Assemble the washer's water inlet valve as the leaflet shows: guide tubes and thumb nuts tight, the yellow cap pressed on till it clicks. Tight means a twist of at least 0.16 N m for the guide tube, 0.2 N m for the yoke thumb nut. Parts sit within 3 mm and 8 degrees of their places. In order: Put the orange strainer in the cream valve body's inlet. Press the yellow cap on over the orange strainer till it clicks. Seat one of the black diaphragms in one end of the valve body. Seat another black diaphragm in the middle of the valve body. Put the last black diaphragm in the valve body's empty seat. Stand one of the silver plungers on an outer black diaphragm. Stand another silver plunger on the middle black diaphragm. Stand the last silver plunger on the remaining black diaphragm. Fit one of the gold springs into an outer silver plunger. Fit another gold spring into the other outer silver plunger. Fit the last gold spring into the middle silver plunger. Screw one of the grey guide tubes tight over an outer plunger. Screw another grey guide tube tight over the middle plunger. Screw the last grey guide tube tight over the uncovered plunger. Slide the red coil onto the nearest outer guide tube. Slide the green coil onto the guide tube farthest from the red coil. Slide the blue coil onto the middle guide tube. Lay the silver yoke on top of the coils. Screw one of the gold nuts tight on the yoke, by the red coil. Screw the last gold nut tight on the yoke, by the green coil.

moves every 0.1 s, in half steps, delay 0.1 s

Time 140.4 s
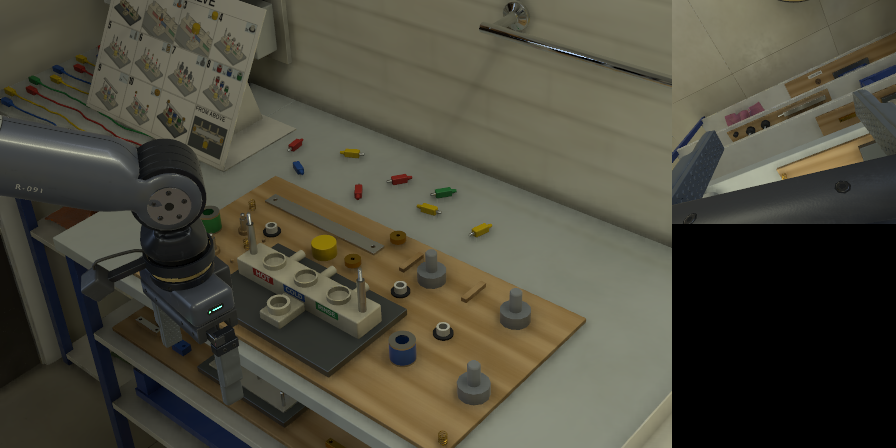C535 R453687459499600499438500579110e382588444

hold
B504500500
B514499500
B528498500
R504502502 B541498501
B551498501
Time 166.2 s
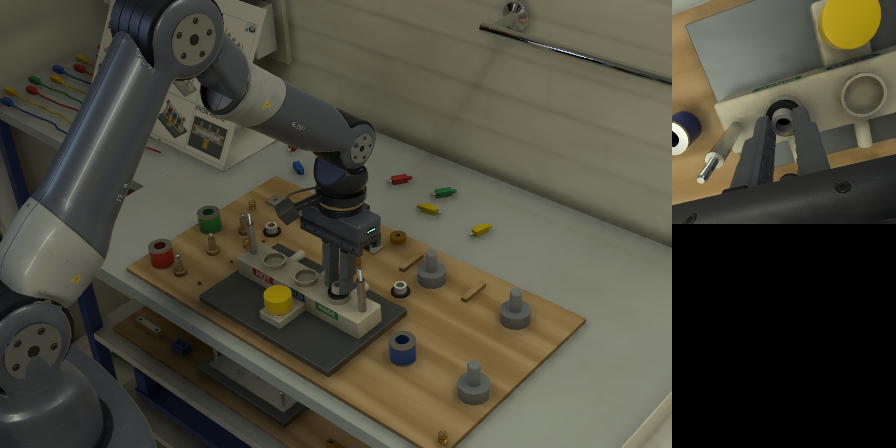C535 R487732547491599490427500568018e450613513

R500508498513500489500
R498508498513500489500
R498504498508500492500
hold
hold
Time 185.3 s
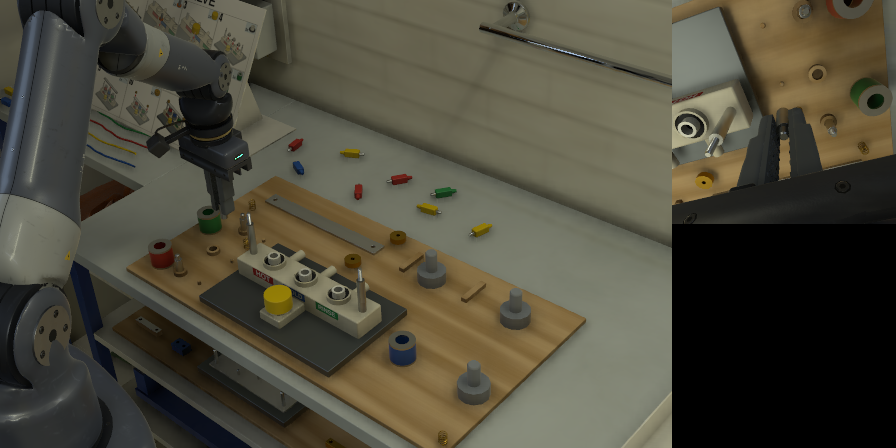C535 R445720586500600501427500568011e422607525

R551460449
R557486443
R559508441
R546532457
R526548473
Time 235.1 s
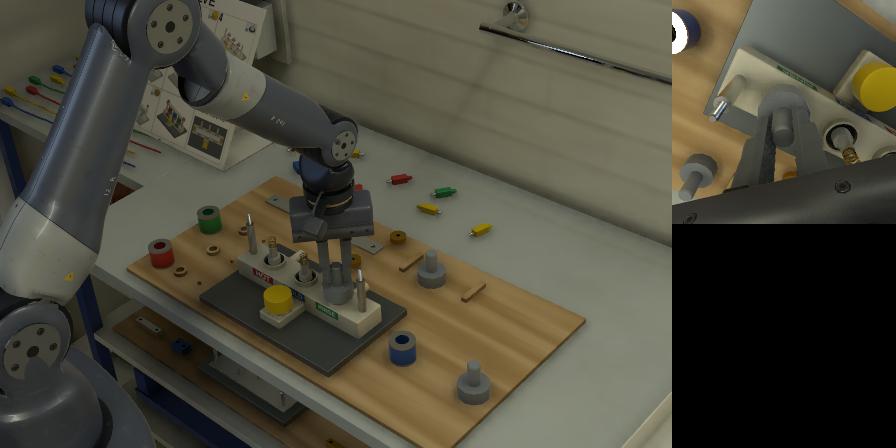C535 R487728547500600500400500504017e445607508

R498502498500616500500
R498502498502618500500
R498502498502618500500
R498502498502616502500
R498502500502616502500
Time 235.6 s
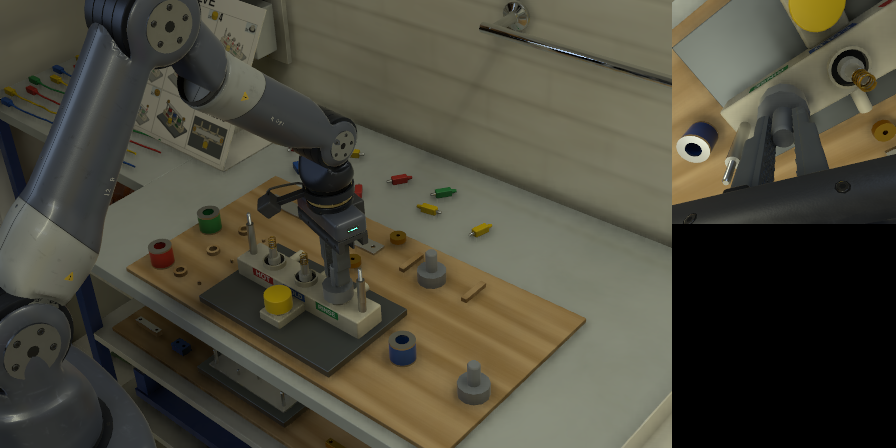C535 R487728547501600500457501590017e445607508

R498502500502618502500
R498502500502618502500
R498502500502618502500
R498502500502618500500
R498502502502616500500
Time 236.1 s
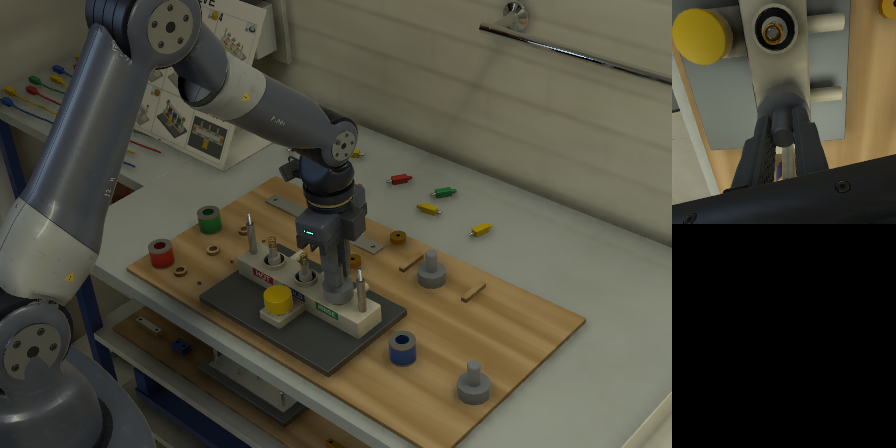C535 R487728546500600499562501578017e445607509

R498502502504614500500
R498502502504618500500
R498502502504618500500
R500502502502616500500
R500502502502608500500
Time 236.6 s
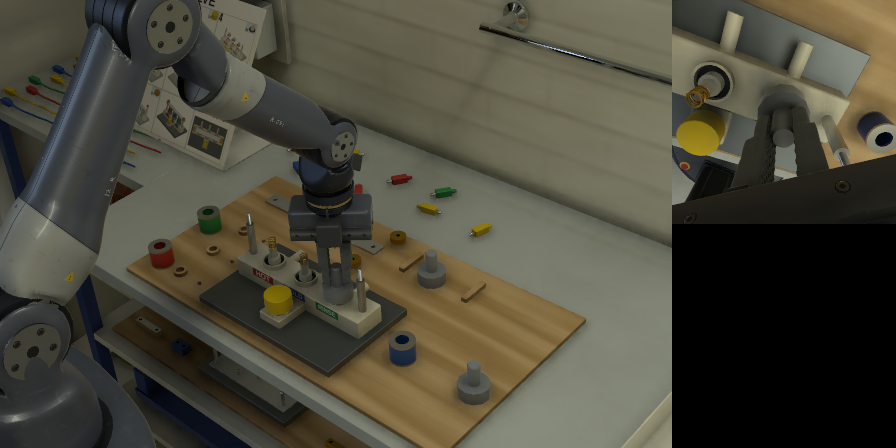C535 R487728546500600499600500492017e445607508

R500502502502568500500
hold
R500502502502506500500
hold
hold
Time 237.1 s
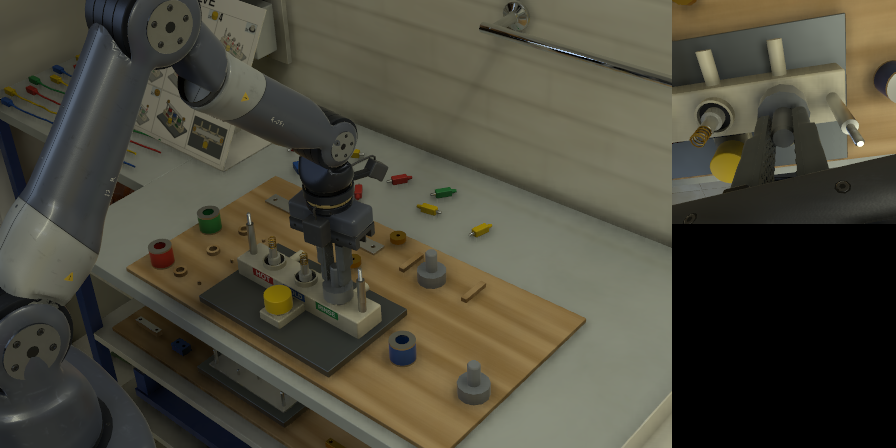C535 R487728546500600499582500443017e445607509

R500500500500500500500
hold
hold
hold
R500498498
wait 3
R500498498500500500510
R500498498500500500509
hold
hold
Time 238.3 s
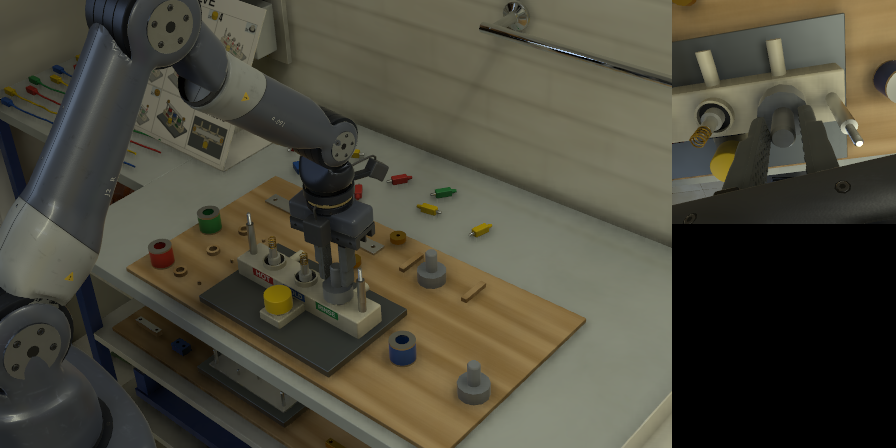C535 R487728546500600499582500443026e445607508

R498500500
R498500500502470500500
R500502500502424498500
R500500498500396498500
R498500498500388500500
R500500500500388500500
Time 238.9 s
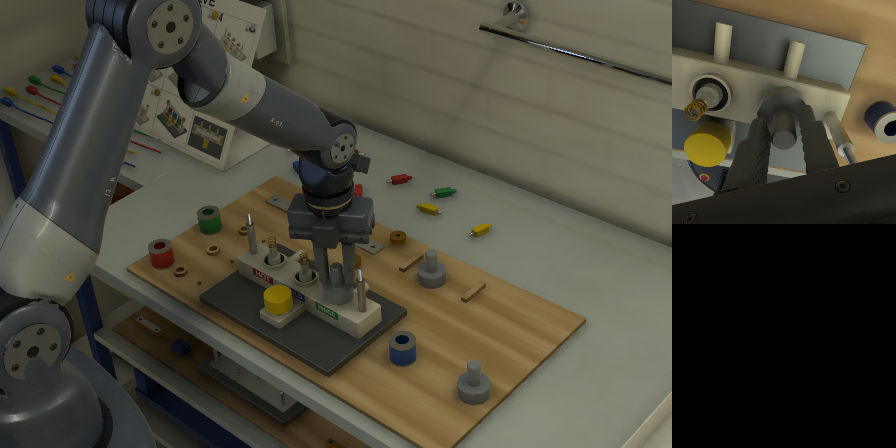C535 R487728547500600500599500488026e445607508

R500500498500388498500
R498498498500388498500
R498498498498388500500
R500498498498388500500
R500498498500386500500
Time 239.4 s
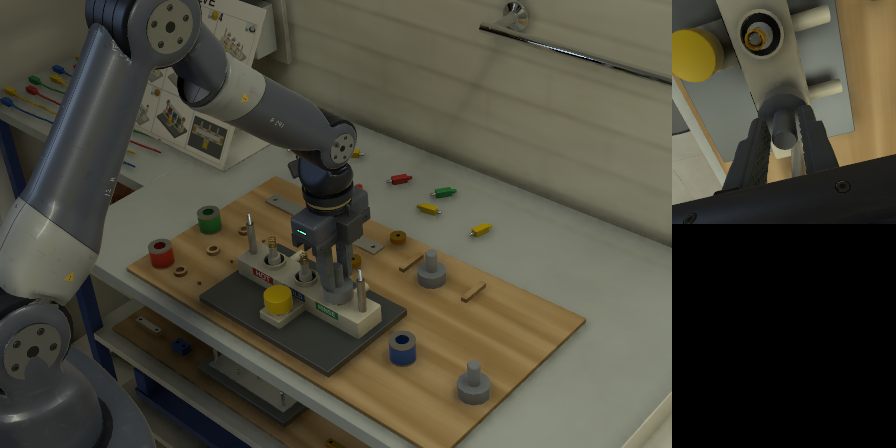C535 R487728547500600500559500581026e445607508

R500498498500388498500
R498500500500388498500
R498500500500388500500
R500498498498390500500
R500498498498388498500
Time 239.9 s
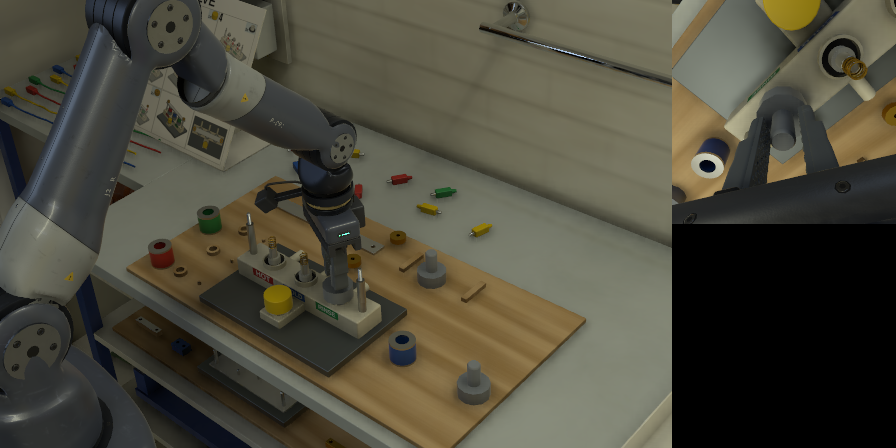C535 R487728547500600500457500590026e445607509

R498500498500386498500
R500500498500386500500
R500498498500388500500
R500498498500388500500
R498498498498388498500
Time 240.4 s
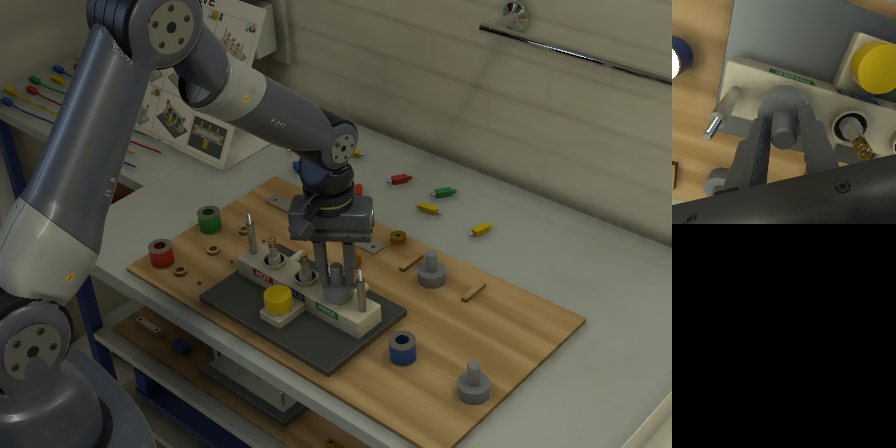C535 R487728547500600500401500516026e445607508

R500498498498388498500
R500498500500388500500
R500500498500386500500
R498500498500388498500
R498498498500418498500
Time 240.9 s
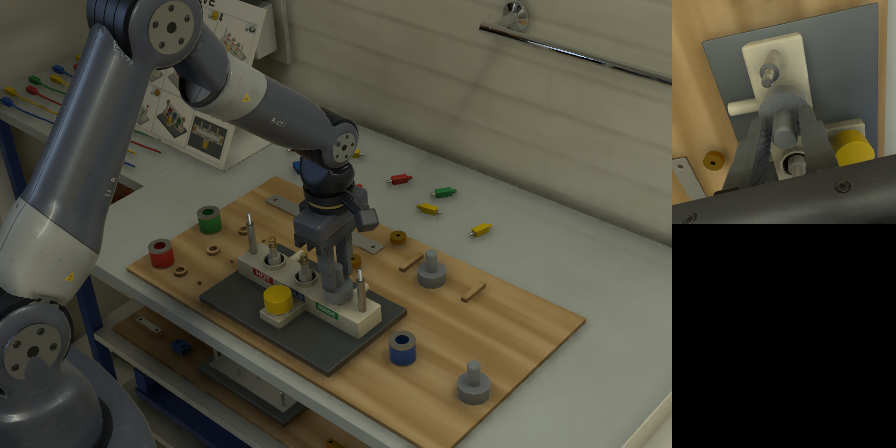C535 R487728547500600500448500415026e445607509

R500498498500464500500
R500498498500492500500
hold
R498500500500500500474
hold
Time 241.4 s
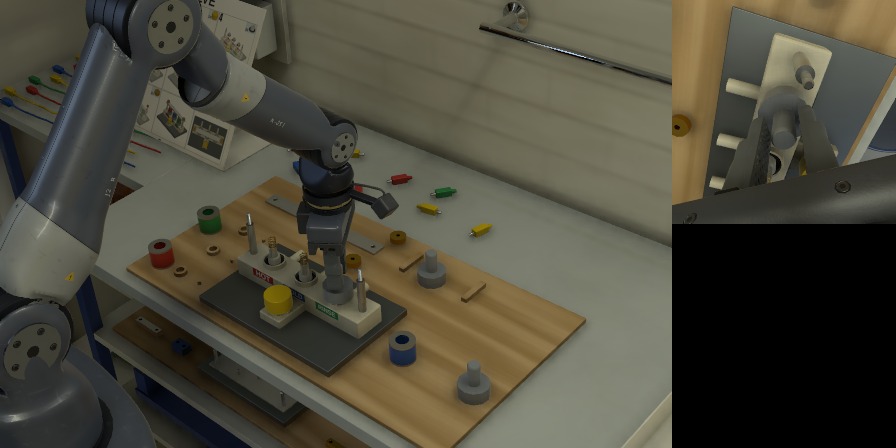C535 R487728547500600500483500401026e445607508

R500498498
hold
hold
R500498498502530500500
R500498498502576500500
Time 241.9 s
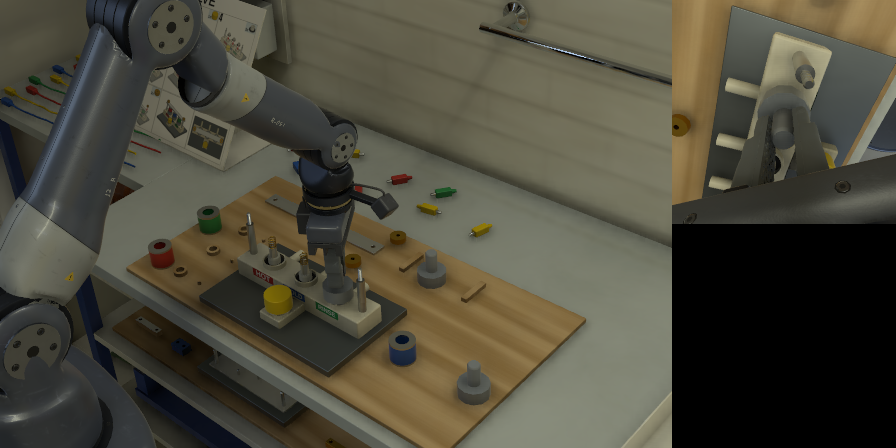C535 R487728547500600500480500402017e445607509

R500498498502604500500
R500498498502612500500
R500498498502612500500
R500498498502612500500
R500498498502612500500
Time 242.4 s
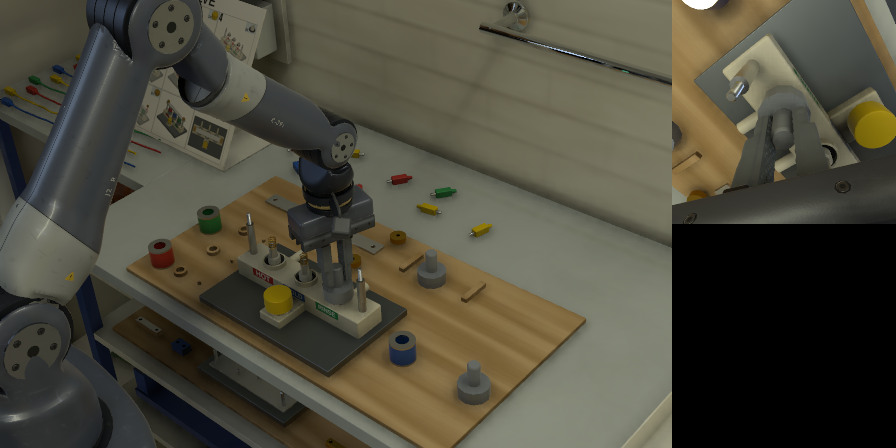C535 R487728547500600499407500463017e445607509

R498498498502612500500
R498498498502612500500
R498498498504612500500
R498498498504614500500
R498498498502612500500
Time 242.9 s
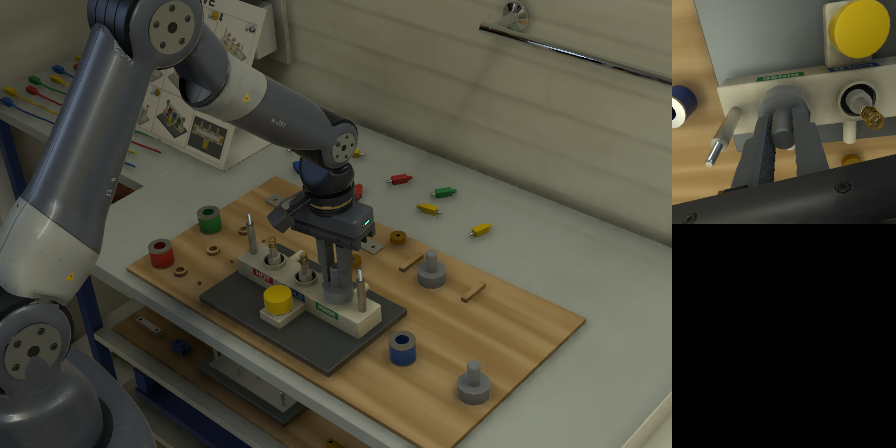C535 R487728547500600499423500564017e445607509

R498498498502612500500
R498498498502614500500
R498498498502614500500
R498498500502610500500
R498498500502612500500
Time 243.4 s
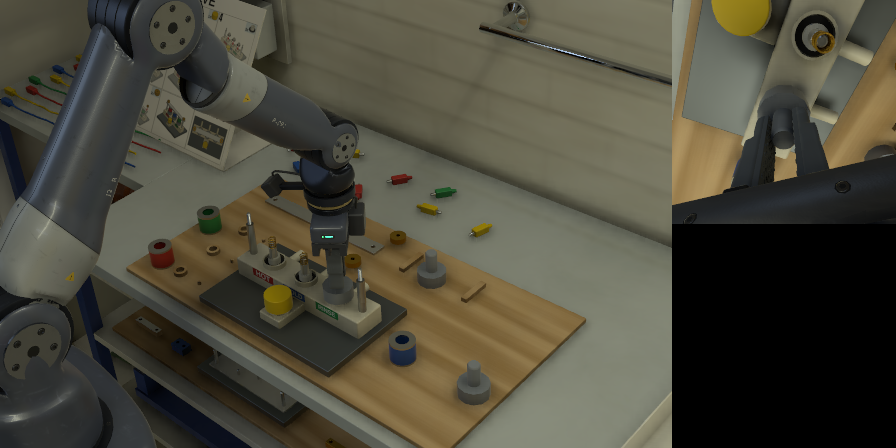C535 R487728547500600499519501598017e445607509

R498498500502614500500
R498498500502614500500
R498498500502614500500
R498498500502614500500
R498498500502612498500
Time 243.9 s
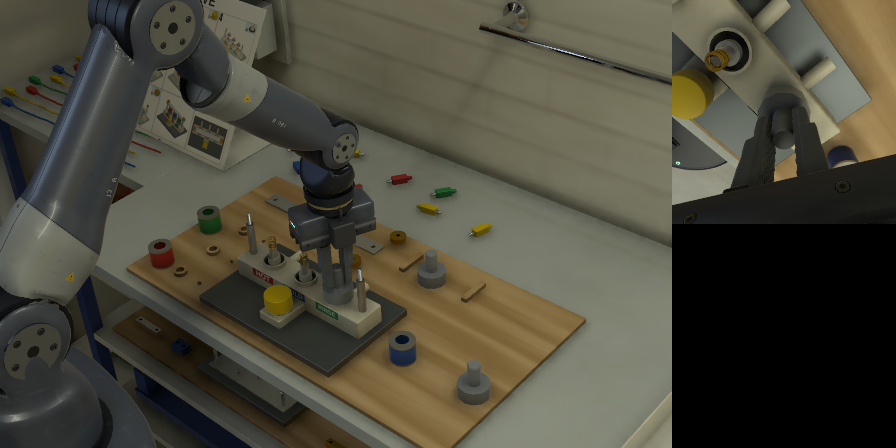C535 R487729546500600499595501530017e445607509

R498498500502612498500
R500498500502610500500
R500498500502584498500
R500498500502536498500
hold
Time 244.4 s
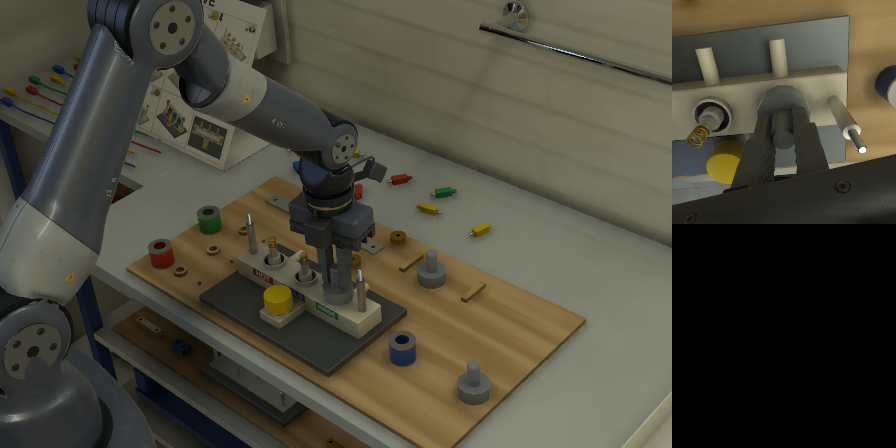C535 R487729547500600499583500444017e445607509

hold
R500498500502500498510
R500498500502500498509
hold
hold
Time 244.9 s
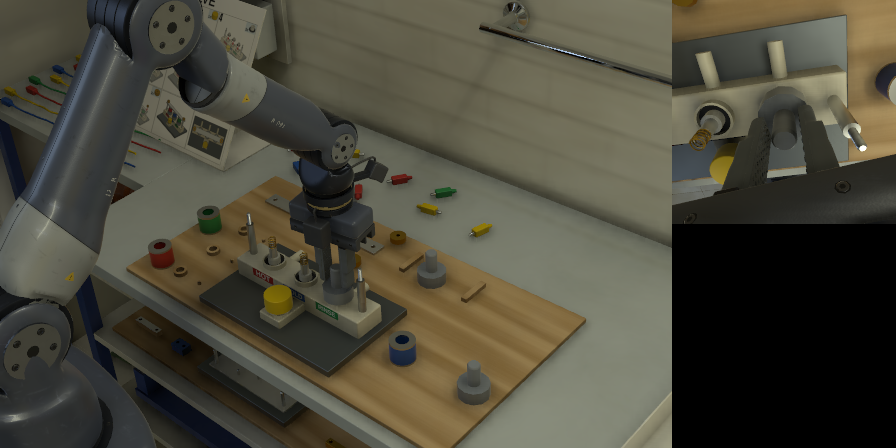C535 R487729547500600500582500443026e445607509

R498498498500490500500
R498498498500448500500
R500500498500408500500
R500500498500390500500
R500498498500388498500
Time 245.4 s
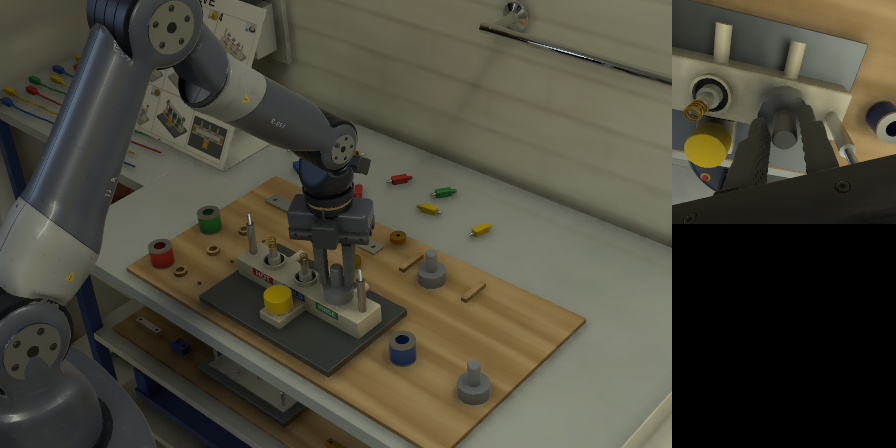C535 R487729547500600500599500488026e445607509

R500498498500388498500
R498498498500388500500
R498500498498388500500
R500500498500386498500
R500498500500388500500
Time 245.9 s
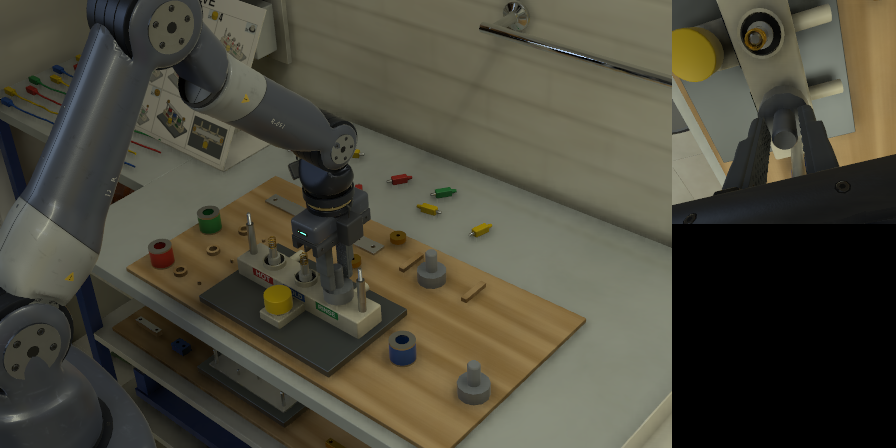C535 R487729547500600500559500581026e445607509

R500498498500388500500
R498498498500388498500
R498498498500386498500
R500498500498388498500
R500500498498388500500
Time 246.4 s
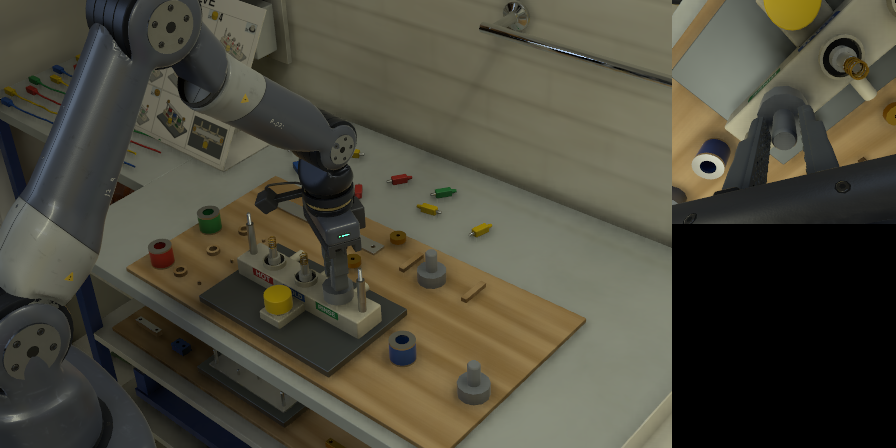C535 R487728547500600500467500594026e445607508

R498500498500386500500
R500498498500388500500
R500498498500386498500
R500500498500388498500
R498498498498388498500
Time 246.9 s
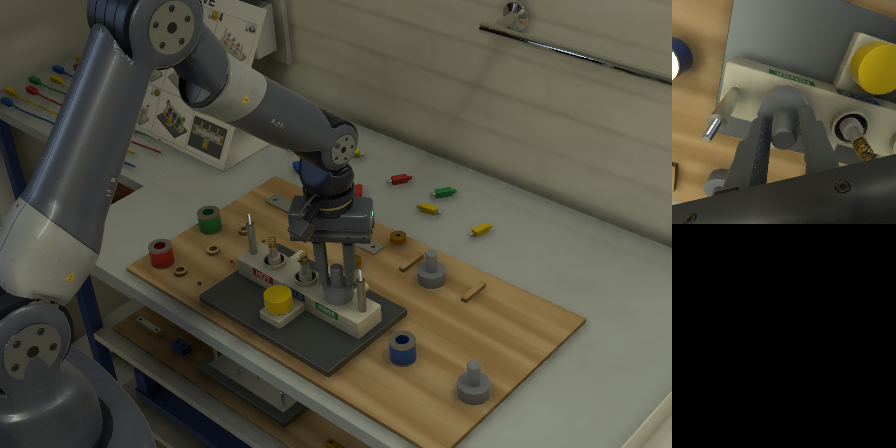C535 R487729547500600500401500516026e445607509

R500498500498388498500
R500498500500388500500
R498500498500390500500
R498500498500388498500
R500498498500396498500
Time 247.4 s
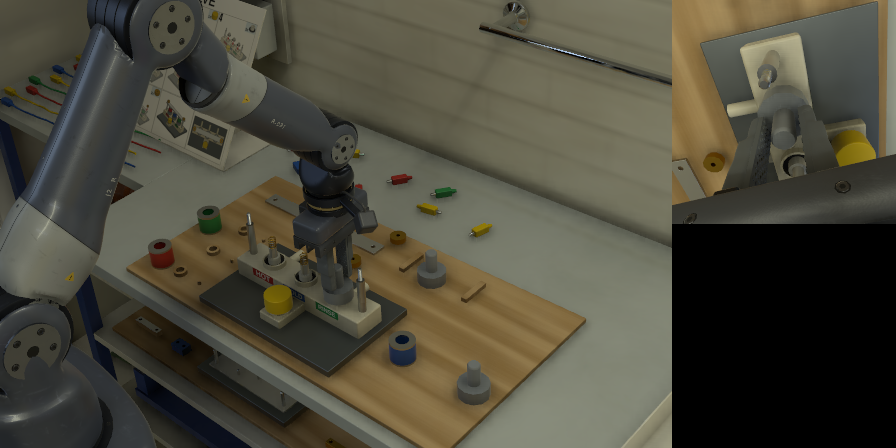C535 R487729547500600500448500415026e445607509

R500498498500440500500
hold
hold
R500498498500500500474
hold
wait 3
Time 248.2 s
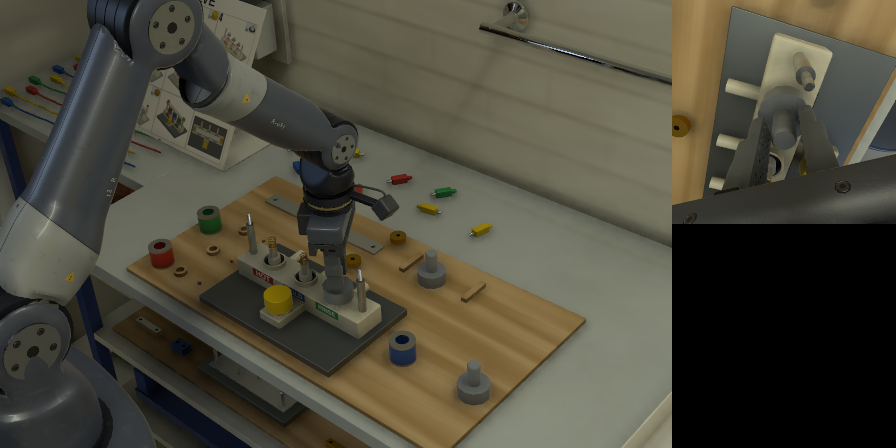C535 R487729547500600500483500401026e445607509

hold
hold
hold
hold
R498500498500530500500
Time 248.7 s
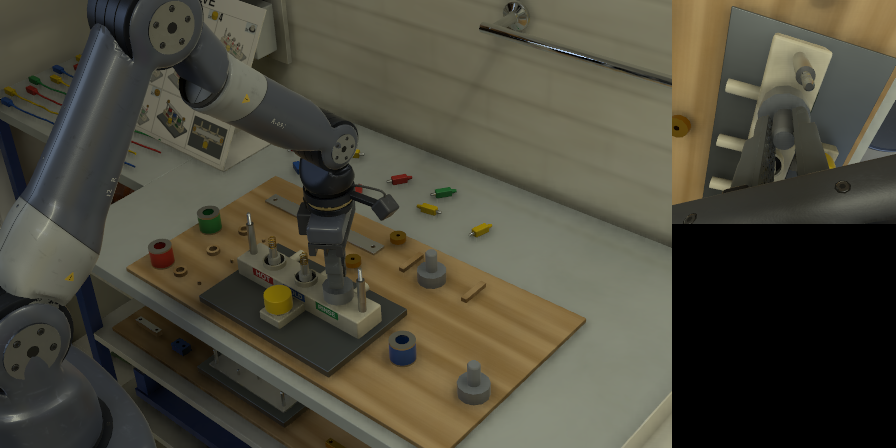C535 R487729547500600500483500401017e445607509

R498500498500576500500
R498500498500606500500
R498500498502612500500
R498500500502612500500
R498500500502612500500
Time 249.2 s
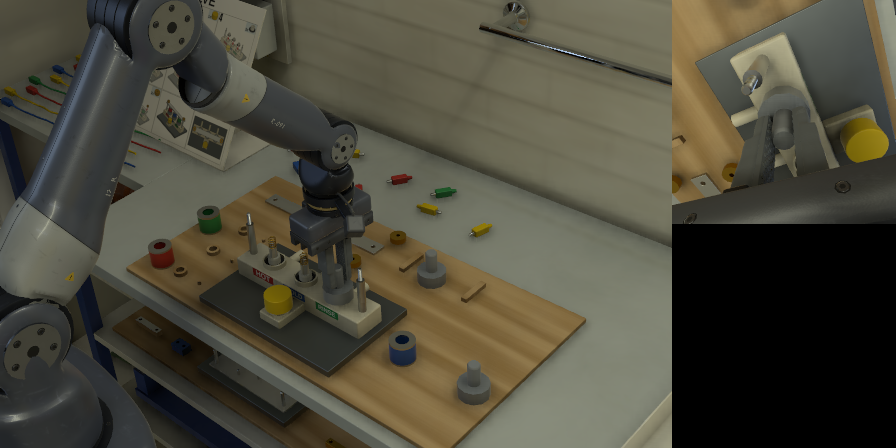C535 R487729547500600500417500444017e445607509

R498500500502612502500
R498500500502612500500
R498500500502612500500
R500500500502612500500
R500500500502614500500
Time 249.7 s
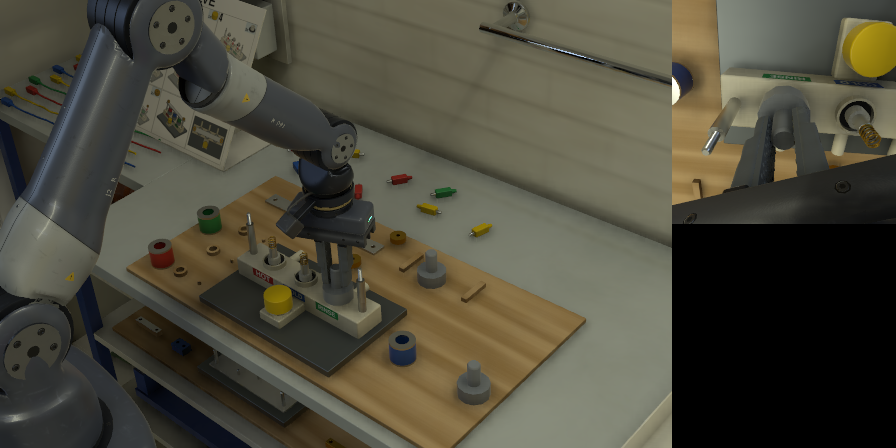C535 R487729547500600499411501546017e445607509

R500500500504612500500
R500500500504614500500
R500500500502614500500
R500500500502612500500
R500500498502612500500
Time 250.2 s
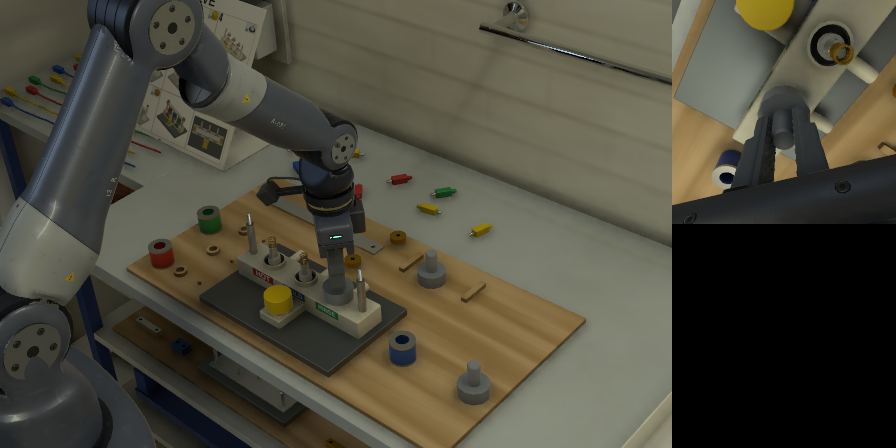C535 R487729547500600499499501600017e445607509

R500500498502610500500
R498500498502614500500
R498500498502612500500
R498500498502612500500
R500500498502612500500
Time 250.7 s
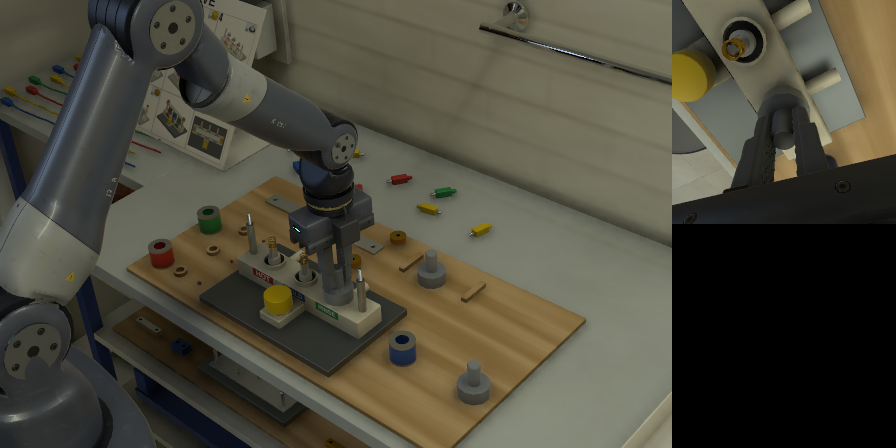C535 R487729547500600499587501549017e445607509

R500500498504612500500
R498500498502612500500
R498500498502614500500
R498500498502584500500
R498500498500536500500
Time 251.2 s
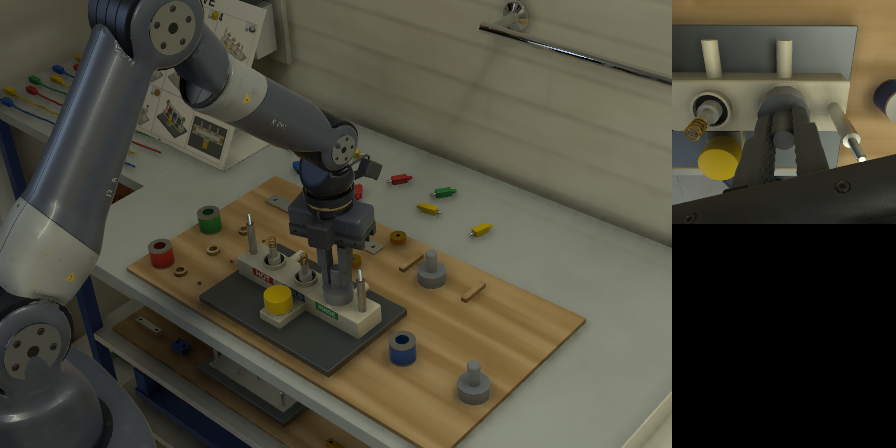C535 R487729547500600500586500450017e445607509

hold
hold
R498500498500500500510
R498500498500500500509
hold
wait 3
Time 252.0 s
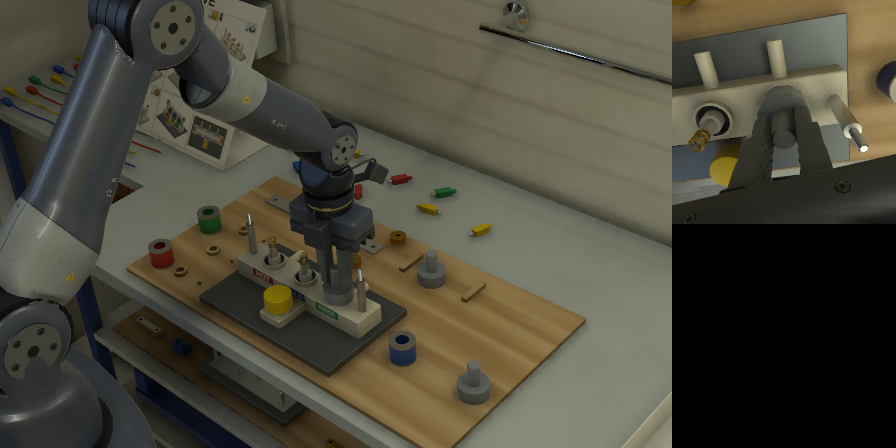C535 R487729547500600499582500443020e445607509

R500498500502490500500
R500498500502448498500
R500498498500408498500
R500498498498392500500
R500498498500386500500
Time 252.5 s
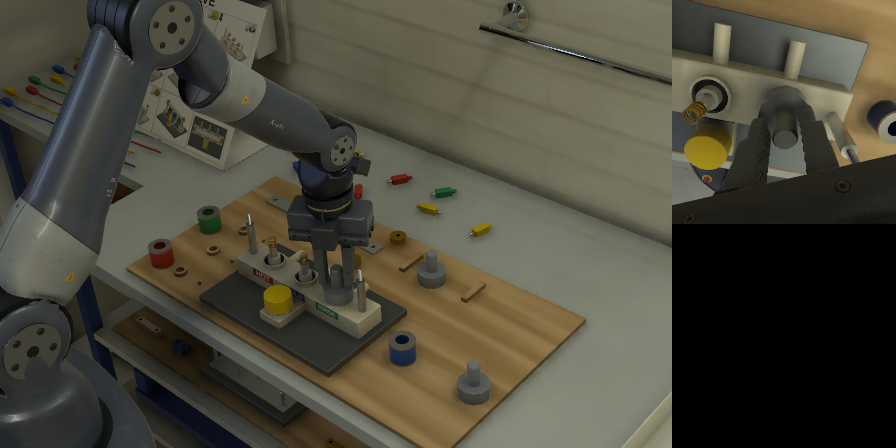C535 R487729547500600500599500487026e445607509

R500498498500388498500
R500498498500388498500
R500498500500386500500
R500500498500386500500
R500500498500388498500
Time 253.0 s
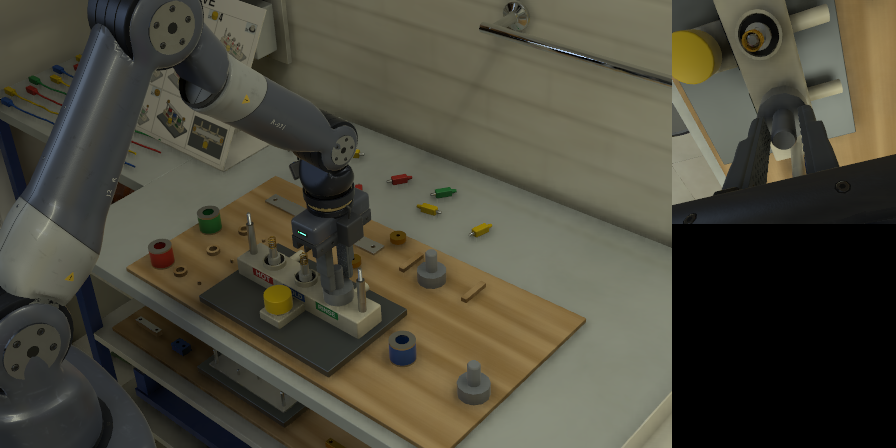C535 R487729547500600500559500581026e445607509

R498498498498388498500
R498498498498388498500
R500498500500390500500
R500498498500388500500
R500500498500388500500
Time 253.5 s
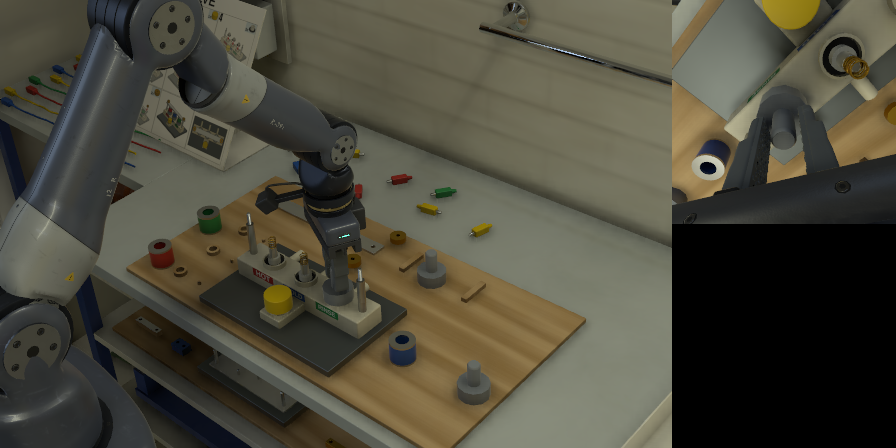C535 R487729547500600500458500591026e445607509

R500500498498388498500
R500498498498386498500
R498498498500388500500
R498498498500388500500
R498500498500388498500
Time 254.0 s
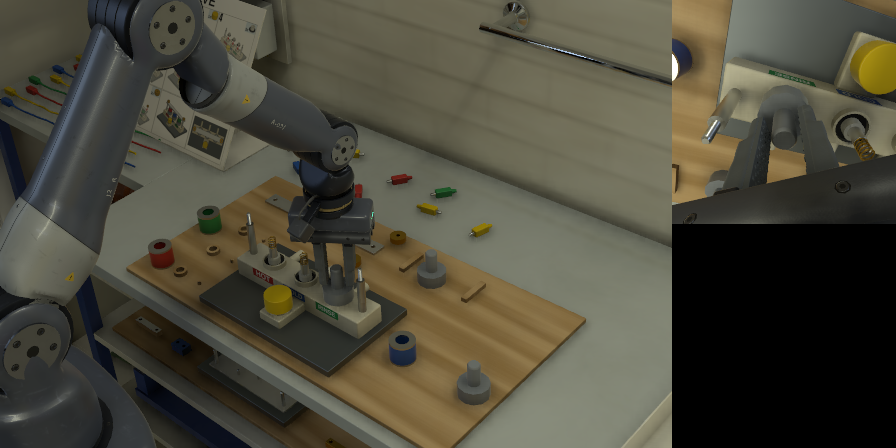C535 R487729547500600500400500506026e445607509

R500500500500390498500
R500498500498388500500
R500498498498388500500
R498498498500390498500
R498500498500400498500
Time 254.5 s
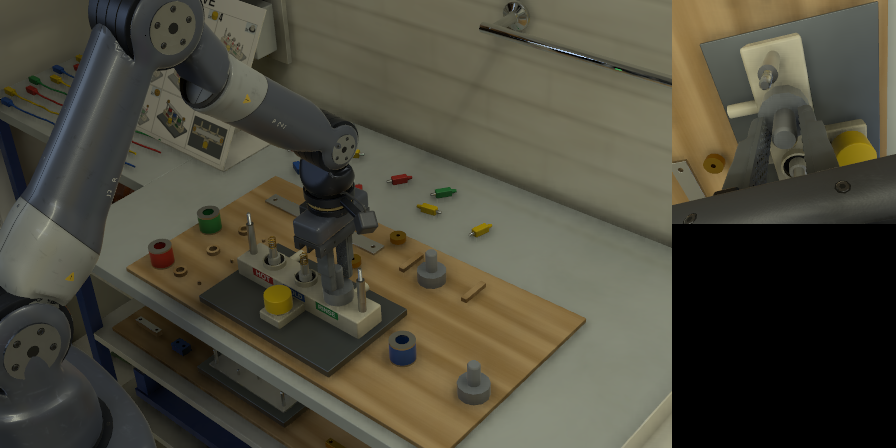C535 R487729547500600500438499422026e446608509

R500498498500440500500
R500498498500480500500
hold
R498500500500500500500
R500500500500500500474
